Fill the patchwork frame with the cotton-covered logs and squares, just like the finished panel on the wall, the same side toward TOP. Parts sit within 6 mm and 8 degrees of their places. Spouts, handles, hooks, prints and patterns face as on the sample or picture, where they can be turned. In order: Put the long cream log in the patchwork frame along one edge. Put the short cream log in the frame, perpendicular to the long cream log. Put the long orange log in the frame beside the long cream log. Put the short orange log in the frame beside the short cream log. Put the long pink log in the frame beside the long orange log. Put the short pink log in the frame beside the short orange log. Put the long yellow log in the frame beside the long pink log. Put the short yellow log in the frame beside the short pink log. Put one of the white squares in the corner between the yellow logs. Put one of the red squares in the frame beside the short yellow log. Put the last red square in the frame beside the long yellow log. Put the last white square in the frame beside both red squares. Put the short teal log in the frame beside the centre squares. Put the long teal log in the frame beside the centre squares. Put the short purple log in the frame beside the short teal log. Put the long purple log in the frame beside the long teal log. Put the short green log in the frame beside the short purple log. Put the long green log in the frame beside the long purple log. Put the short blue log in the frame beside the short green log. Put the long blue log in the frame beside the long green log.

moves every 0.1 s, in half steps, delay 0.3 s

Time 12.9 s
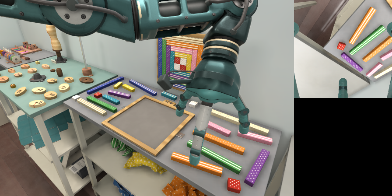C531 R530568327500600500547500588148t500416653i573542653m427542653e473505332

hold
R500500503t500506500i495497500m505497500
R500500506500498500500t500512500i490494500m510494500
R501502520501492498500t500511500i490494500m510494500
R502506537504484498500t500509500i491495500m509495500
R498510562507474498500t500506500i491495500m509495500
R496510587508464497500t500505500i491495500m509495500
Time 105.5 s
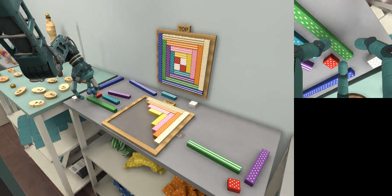C531 R425607439503600502406502535045t500469653i527516653m473515653e420544379

R479514508500494503500
R495506503
R502502501
hold
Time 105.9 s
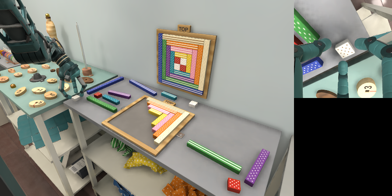C531 R408609445501600500402501521045t500469653i527516653m473515653e411536388

hold
hold
R500502500
R497506500500498500500
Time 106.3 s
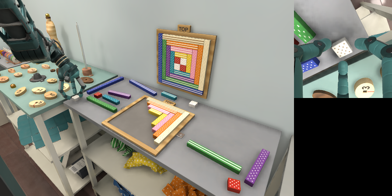C531 R407610446500600500402500520045t500469653i527516653m473515653e410535389

R497512500
R497520500t500503500i497498500m503498500
R499520502t500509500i492496500m505497500
R499514502t500507500i494496500
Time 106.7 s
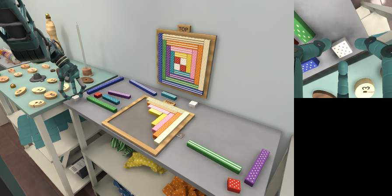C531 R407611446500600500402500520045t500469653i527516653m473515653e410535389

R500506500t500505500i495497500m505497500
Rt500501499i498499499m502499499
Rt500504498i495497497m506497497
Rt500508497i492495496m510494495
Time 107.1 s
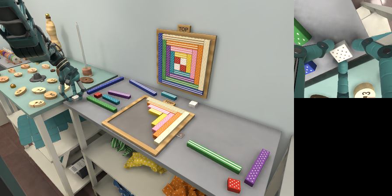C531 R407615446500600500402500519034t500475653i522513653m477513653e409533391

R500498500t500506498i494497498m508495497
R500490500t500504499i499500500m504497499
R503472500t500504499m506497498
R510458495t500506498i498499499m507496497
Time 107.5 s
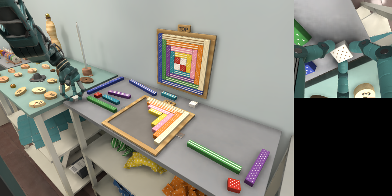C531 R407615446500600500402500519029t500476652i517510650m478513652e409533391

R530458487i497498499m508495497
R555468474t500507497i496497498m509495496
R583482461499498502500t500508497i495497498m510494496
R603492452i494497497m511493495
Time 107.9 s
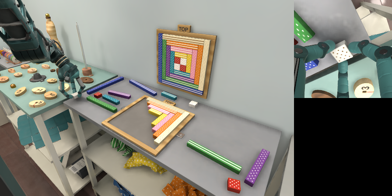C531 R407610446500600500402500519029t500476652i517510651m478513652e411536388

R613498447t500508497
R614500446m510493496
R614500446500498497500m510493496
R613500447
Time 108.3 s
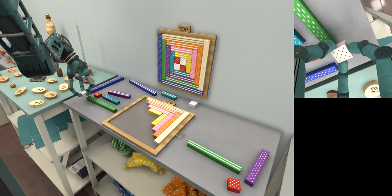C531 R424605438499600500402499519028t500476652i516509650m478513652e420546377

R613500447
R614500446
R614500446500498500500
R616500447m510493496
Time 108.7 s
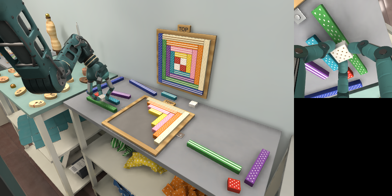C531 R448605427500600500402500518028t500476652i516509650m478513652e430552364

R614500449m510493496
R612502449m510493496
R603506452500498497500m510492496
R589512459m510492496
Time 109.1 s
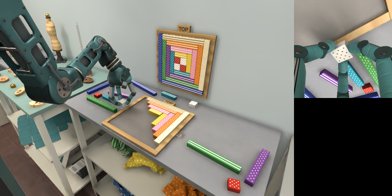C531 R473605416499600500401499517028t500476652i516509650m478512652e436554356

R562516472m510492496
R532516485m510492495
R512510495m510492495
Rm510492495
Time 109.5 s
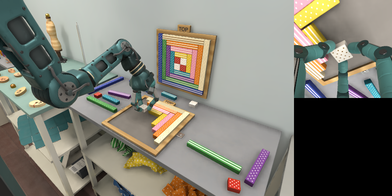C531 R495606406500600500401500516028t500476652i516509650m478512652e441554354

Rm509492495
Rm509492496
Rm509492496
Rm509492496
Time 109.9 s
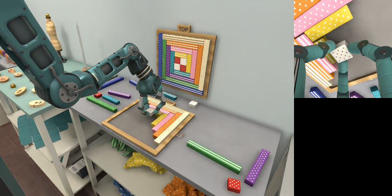C531 R499608404500600500401500516027t500476652i516509650m479512652e443554354

Ri495496498m509491495
Ri495496498m509491495
R502502501i495496498m509491495
R502510501i495496497m509491495
R502518501i495496497m509491495
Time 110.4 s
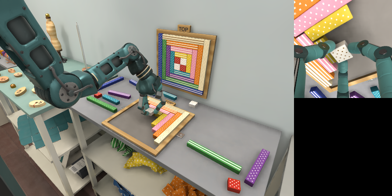C531 R499608404500600500401500516028t500476652i516509650m478512652e443554354

R500522500i495496497m509491495
R500522500t500507498i497497498m507493497
R500516500t500502499i499499499m502498499
Rt500499500i501500500m499501500
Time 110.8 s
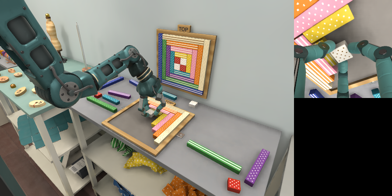C531 R500611404500600500401500516027t500476652i516509650m479512652e443554354

Rm498501500
R502502504498502499500t500499499i502501500m498501500
R502496504491502489500t500498500i502501500m497502501
R497490503483500480500t500496500i506503501m494503501
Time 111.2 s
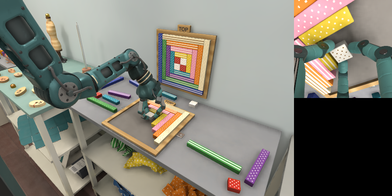C531 R499613403500600500401500516029t500475653i516510650m478513652e443554354

R490488496482500478500t500496500i507504501m493504501
R485488490485500481500i507504501m493504501
R488494487491500489500t500499500m498501500
R496498489i503501501m501499500
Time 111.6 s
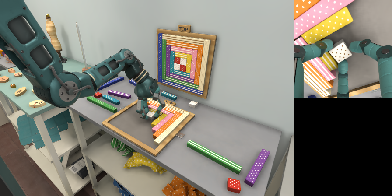C531 R499612403510599493402511515036t500471652i520511651m476514652e442554354

R511500488
R523500483
R524500481
R522500484
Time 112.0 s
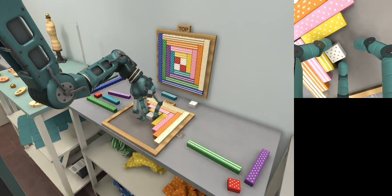C531 R498611401516598487403518515044t500470652i526515652m472516652e439554353

R514500491
hold
hold
R497500503
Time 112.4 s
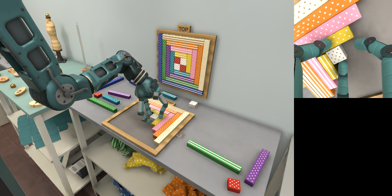C531 R503611397516598487403518515044t500470652i526515652m473515652e440554352

R492500506m502499500
R492498506
R493494505m501500500
R493484505
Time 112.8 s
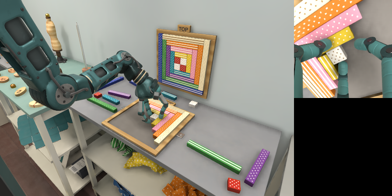C531 R502611398516598487403518515044t500470652i526515652m473516652e440554352

R491476508
R476476521500494503500
R456480538500490506500i501500500m499501500
R431484557502484507500
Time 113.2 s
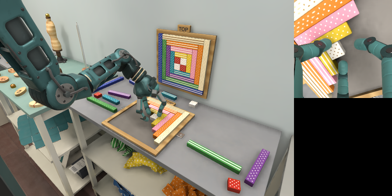C531 R501609399516598487403518515043t500470652i526515652m474515652e440554352

R414488571502480507500
R404490578503480508500
R403490580502480510500
R403488580502478510500
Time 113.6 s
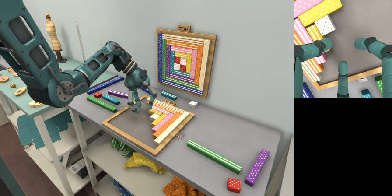C531 R489605408514598489401514506044t500470652i527515652m473515652e438554354

R404488578505478510500
R403488580505478510500
R406490580505478510500
R403490580505478510500
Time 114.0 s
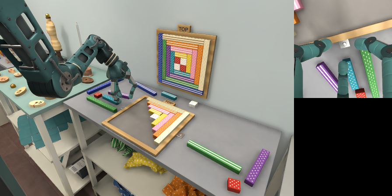C531 R468602425509599493401509490045t500470652i527515652m473515653e434552362

R406488577505478510500
R412488572505480507500
R429490560503484505500
R453494538505490504500
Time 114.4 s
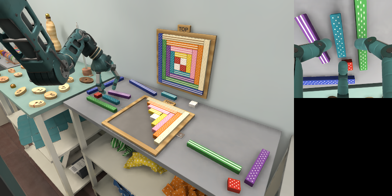C531 R447600442504600497403503474045t500470652i527515652m473515653e429549372

R476498521503494503500
R492500506
hold
hold
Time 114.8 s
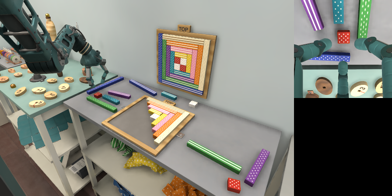C531 R433598453501600499406501465045t500470652i527515652m473515653e424543381

hold
hold
R500510500e500508500
R500526500e500526500
R500542500e500540500
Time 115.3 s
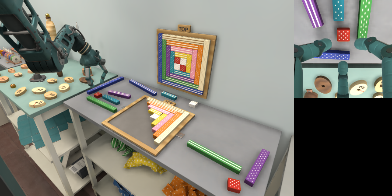C531 R433598454501600499407501464045t500470652i527515652m473515653e424543382

R500548500e500544500
R500544500e500542500
R500530500e500538500
R501514498
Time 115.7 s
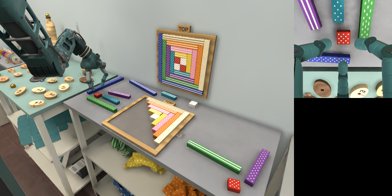C531 R433604454501600499407501464045t500470652i527515652m473515653e424548382

hold
hold
hold
hold
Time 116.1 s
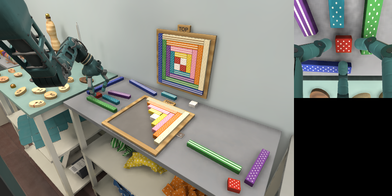C531 R433610454501600499407501464045t500470652i527515652m473515653e424555382

R499504502
R499508502502500501500
R499514502
R500520497t500503500i498499500m502499500
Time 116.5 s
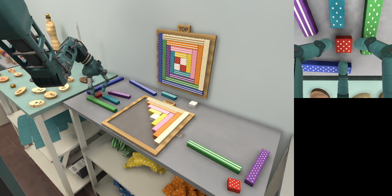C531 R433610454501600499407501464045t500470652i527515652m473515653e424555382

R498518499t500508500i493496500m507496500
R500514500t500502499i498499499m502499499
Rt500505499i494496498m507496498
Rt500507497i490494496m510494496
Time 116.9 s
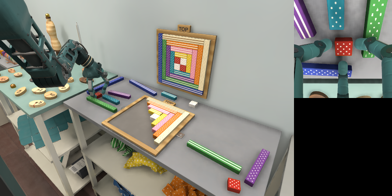C531 R433614454500600500407500464042t500471652i526515652m474515652e424555382

Rt500509497m511494496
R500500500
R500496500i491495497
R500490500m503498499
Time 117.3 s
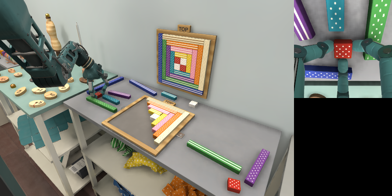C531 R433615454500600500407500464029t500475652i521512651m483510650e424555382

R501472498i491494496
R507458492
R525458477
R547468462
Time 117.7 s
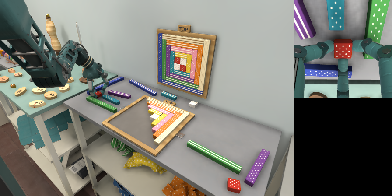C531 R433613454500600500407500464027t500476652i521512652m485509649e424555382

R570482442
R588494428
R594500420
R595500419
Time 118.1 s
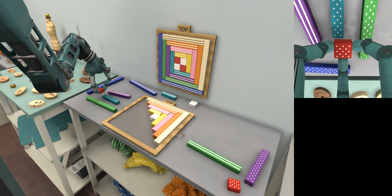C531 R440605448500600500407500464027t500476652i521512652m485509650e426558377

R595502419i491494496m503498498
R595502419i492493496m503498498
R595500419500502500500i492493496m503498498
R595500419i492493497m503498499
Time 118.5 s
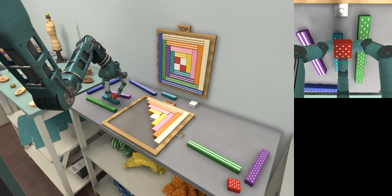C531 R460605431500600500407500464027t500476652i521512652m485509650e433564363

R593504422i492493497
R585508428498500499500i492493497m503497499
R566514443i492493496m503497498
R546516463i492493496m503497498
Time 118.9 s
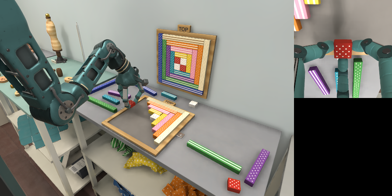C531 R481605414499600501406499465027t500476652i521512652m485509649e436567352

R523514483i492493496m503497498
R507508495i492493496m502497499
Ri492492496m502497499
Ri492492496m502497498
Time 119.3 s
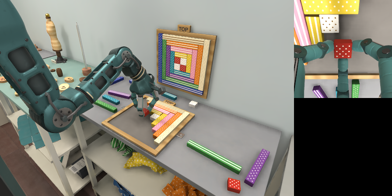C531 R494608403499600500406500465027t500476652i521512652m485509649e438567347

Ri492492496m503497498
R500500500i492492496m503497498
Ri492492496m502497499
Ri492492496m502497499
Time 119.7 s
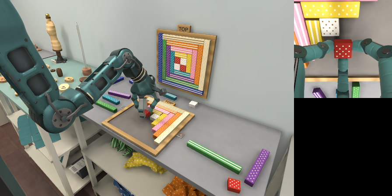C531 R494609403500600500406500465027t500476652i521512652m485509649e438567347

R500502497i492492496m502497499
R500508497500502500500i492492496m503497498
R500516497i492492496m503497498
R500522500i492492496m503497498
